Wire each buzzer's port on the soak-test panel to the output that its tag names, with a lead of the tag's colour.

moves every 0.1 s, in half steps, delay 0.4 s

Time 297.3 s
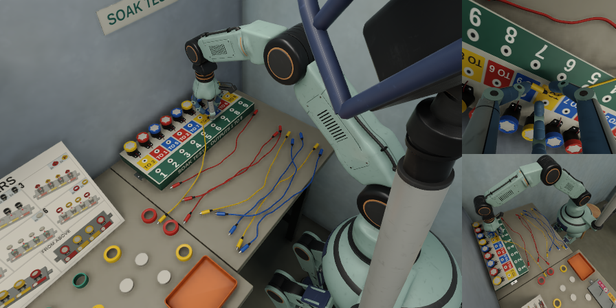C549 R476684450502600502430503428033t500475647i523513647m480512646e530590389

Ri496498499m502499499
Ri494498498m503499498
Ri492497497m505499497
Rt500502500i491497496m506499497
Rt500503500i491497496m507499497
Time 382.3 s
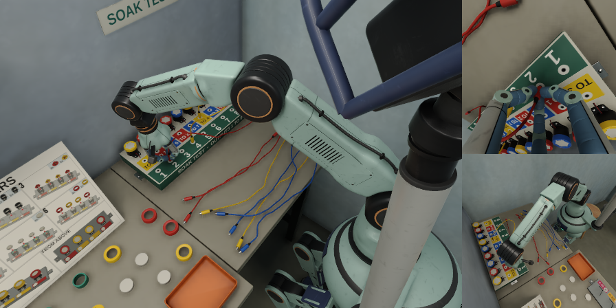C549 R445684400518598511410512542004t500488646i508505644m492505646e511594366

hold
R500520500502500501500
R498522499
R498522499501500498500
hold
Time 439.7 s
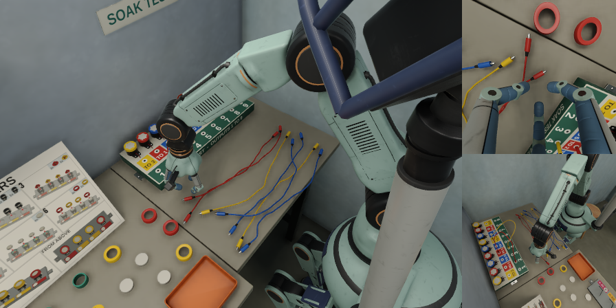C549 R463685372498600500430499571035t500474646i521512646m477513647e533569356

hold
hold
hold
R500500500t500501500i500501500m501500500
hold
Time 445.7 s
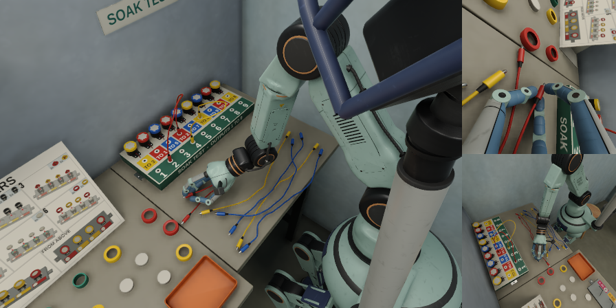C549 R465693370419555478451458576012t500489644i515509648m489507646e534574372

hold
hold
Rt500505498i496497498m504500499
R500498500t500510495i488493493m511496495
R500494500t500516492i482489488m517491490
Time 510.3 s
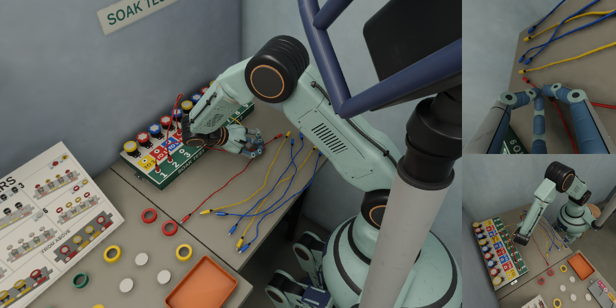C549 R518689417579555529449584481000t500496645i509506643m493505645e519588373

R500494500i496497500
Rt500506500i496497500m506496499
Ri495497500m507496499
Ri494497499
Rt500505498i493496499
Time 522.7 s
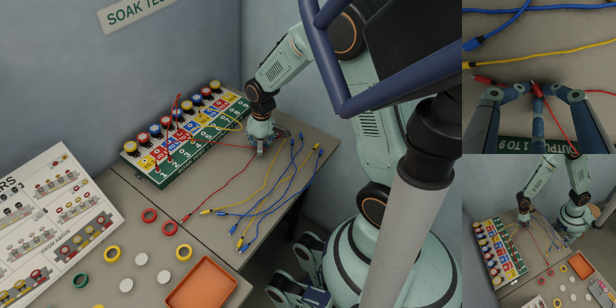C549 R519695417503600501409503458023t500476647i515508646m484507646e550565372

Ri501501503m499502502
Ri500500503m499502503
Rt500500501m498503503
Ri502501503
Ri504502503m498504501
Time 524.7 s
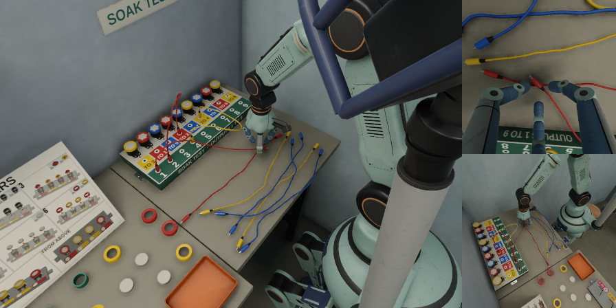C549 R518690417503600501409503458036t500475647i523513646m477513646e552563369

hold
hold
Ri512507500m489507500
Ri516510503m484509503
Ri516510502m484509502
Ri516510501m484509501
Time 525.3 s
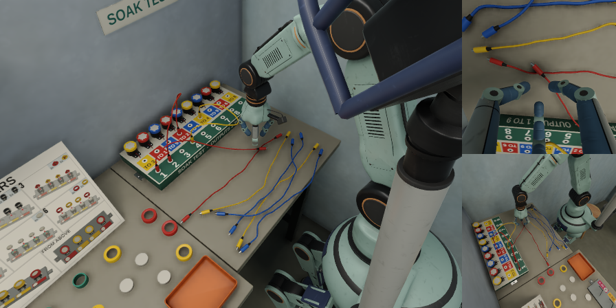C549 R515684420503600501409503458036t500475647i523513646m478513646e552562368

Ri513508499m487508499
Ri512507498m487508498
hold
hold
hold
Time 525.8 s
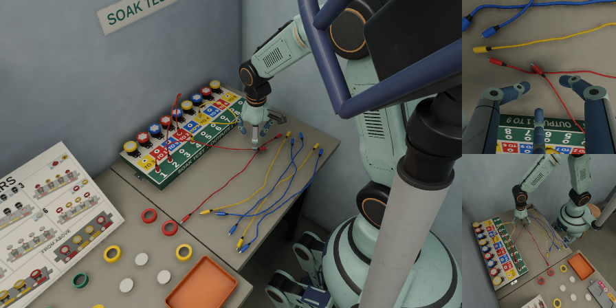C549 R515684420503600501409503458065t500475647i542524648m459523648e553562368

hold
Ri483490500m517490500
Ri484491501m516491501
Ri485491500m515491500
Ri487492500m513493500
Ri488493500m513493500
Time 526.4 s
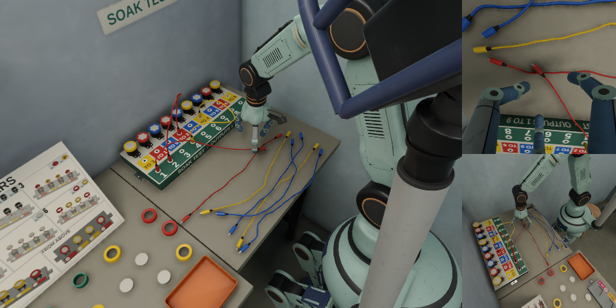C549 R515684420503600501409503458080t500475647i552530647m449530647e553562368

Ri488493499m512493499
hold
hold
Rm501499500
hold
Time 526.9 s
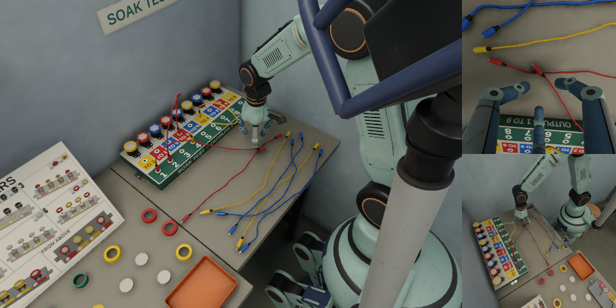C549 R515684420503600501409503458048t500475647i531518647m470518647e553562368

hold
R505504498500506500500
R511510493500512500500
R517518489500518500500
R519526488500522500500
R517530489500518500500
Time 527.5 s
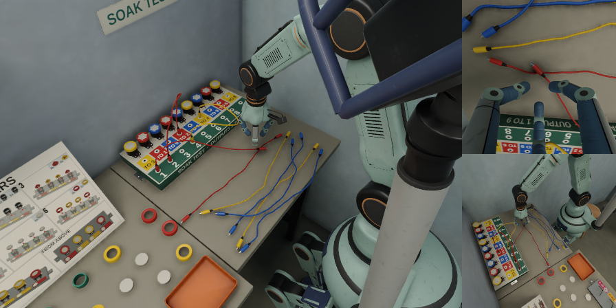C549 R515684420503600501409503459036t500475647i523513646m477513647e553562368

R511528493500512500500
R506522496
R501516498500502500500
R500508500
hold
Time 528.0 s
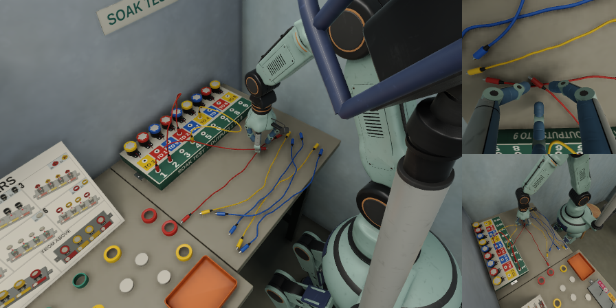C549 R519690417503600501404503474036t500475647i523513646m477513647e552563369

hold
hold
hold
Rm501500500
hold
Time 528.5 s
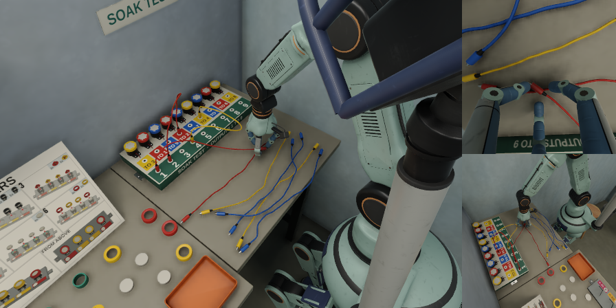C549 R520693417503600501403503476036t500475647i523513646m477513647e551564370

hold
hold
Rm501499500
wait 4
R500508500i493496501m507496501
R500514500
R500512500i493496501m508495500
Rt500501499i491495499m508496499
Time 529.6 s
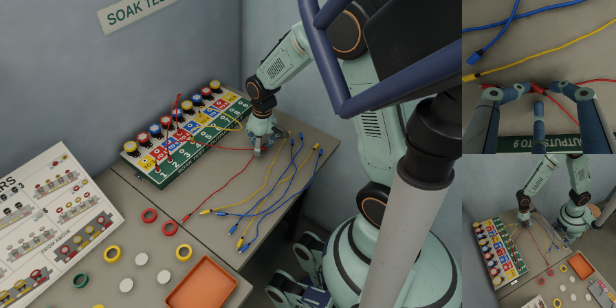C549 R520693417503600501403503476035t500475647i523513646m479512647e551564370

Rt500502499i493496499
Rt500503499
Ri496498500
Ri495497499m502498499
Rt500501500i493496498m503497498
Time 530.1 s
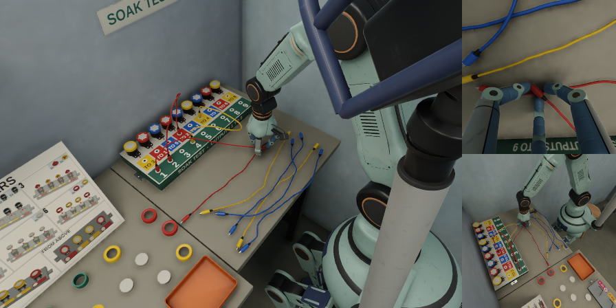C549 R520695417503600501403503476021t500475647i514508647m488507647e550565371

Ri492495497m504497498
Rm506497498
Rt500502500i493495496m508498497
Ri494496496m509498497
R498500499501500496500
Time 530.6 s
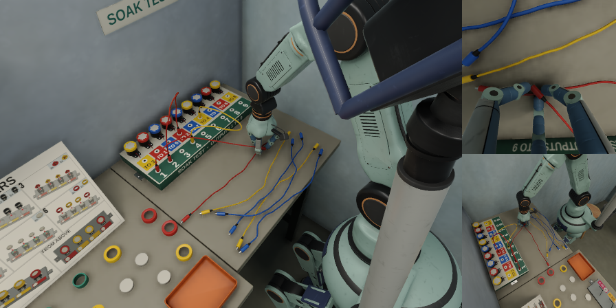C549 R520695417503600501403503475017t500475647i510506647m488506647e550565371

R498500499502500488500
R496500499506500477500
R494498498509500469500
R494498498510502465500t500501499i499501500m500502500
R494498500510502463500t500502498i499503499m500503499
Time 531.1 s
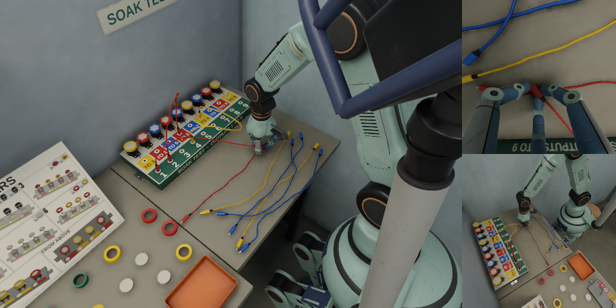C549 R519695417505600501403505476016t500475647i510505647m490505647e550565371

R494498500511500462500t500503498i498503499
R494498498509500461500t500503498i497502498m502502498
R494500498509500463500i496500498m503501498
R494500500510500463500i496497498m504499499
R494500498511500462500
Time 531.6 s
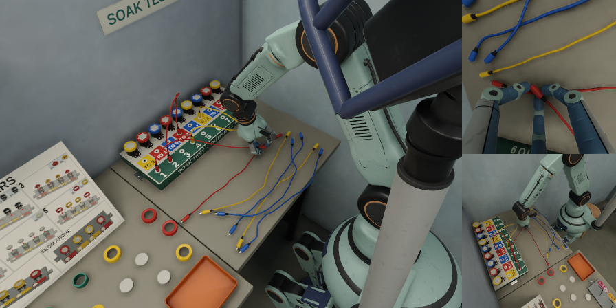C549 R519694417535593509409536478018t500475646i511507647m489507647e542569372

R492502497509500463500
R494502498509500463500
R496502499510500465500
R496502499507500475500
R498502499503500484500
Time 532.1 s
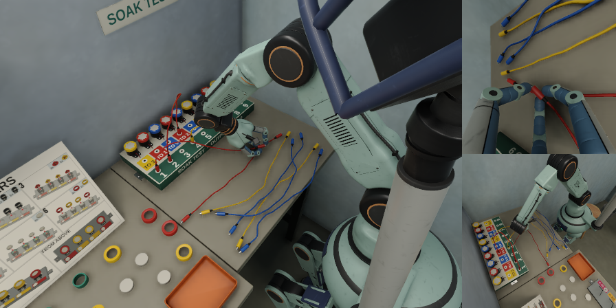C549 R518693417565574517428567482017t500477645i511508646m489508647e528580374

R500502500503500491500
R500502500501500496500
hold
hold
Rt500509503i499497500m501497500
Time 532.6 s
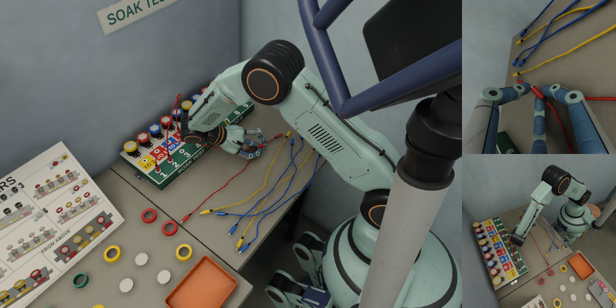C549 R518693417581555520446583487017t500477645i511507646m489507647e518592376

Ri498496500m501496500
Rt500508502i498495500m502495500
Ri496494499m503495499
hold
Ri495497497m504500497
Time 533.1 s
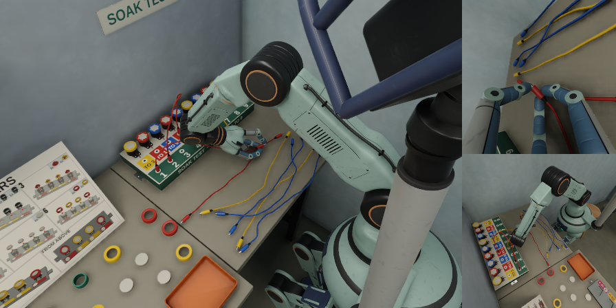C549 R518693417581554521447584487016t500478648i511507647m489507647e517593376

hold
hold
hold
hold
R500498500t500513494i489495494m509497495
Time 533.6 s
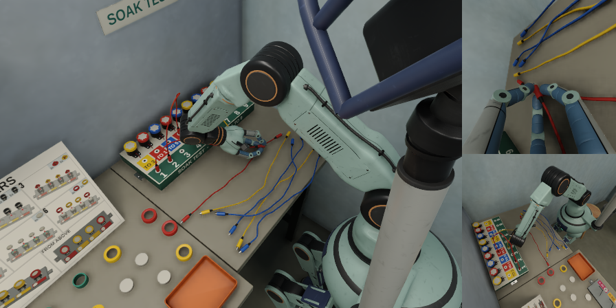C549 R518693417581554521447584487011t500482649i510504647m489503647e517593376

R500496500t500521489i480490487m519491489
R500494500t500527485i472485479m526487481
R500490500t500523486
R500482500t500520489i476485481m522489484
R500476500t500515492i480487486m518492488
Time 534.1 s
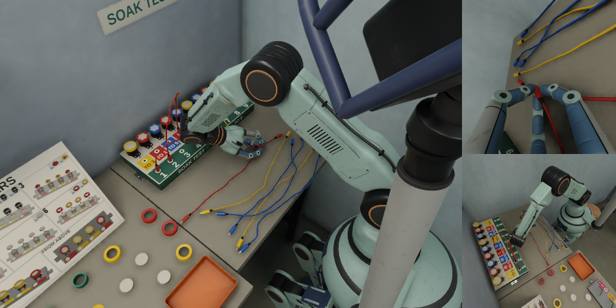C549 R518693417581554521447584487008t500485648i510505647m490504646e517593376

R500474500
R500472500m519492488
R500474500
R500480500t500517491i481489487m518492489
R500488500
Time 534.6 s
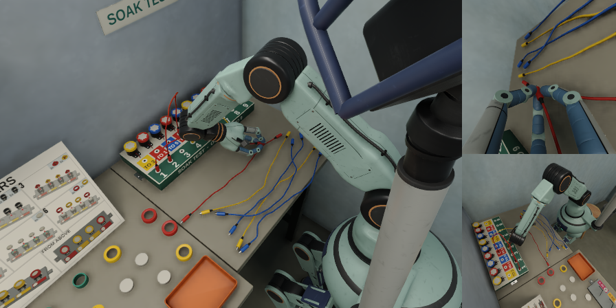C549 R518689417581555521447584487006t500487647i509505646m491503645e519590375

R500494500
hold
hold
hold
R494492498496496507500
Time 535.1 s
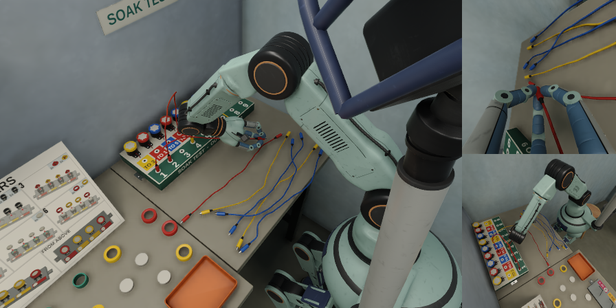C549 R518683417581555521447584487006t500487647i509506647m491504645e521587374

R486484497490492516500
R477472499486490523500
R467462497485488526500
R455448495482486528500
R445438494482486528500
R434430494481486530500
